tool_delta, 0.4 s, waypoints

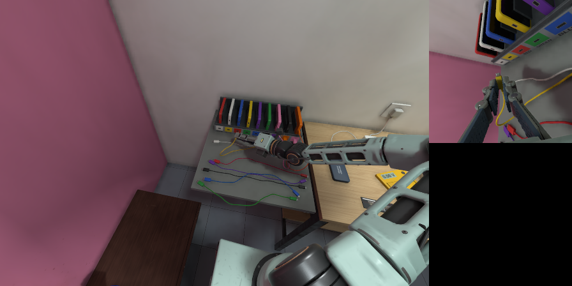R 121 604 558, -64 39 66, 62 77 14, 11. Base. Camera 697, 0 76 65, 100 0 0

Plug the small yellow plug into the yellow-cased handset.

R476478520487465465489 B500500500
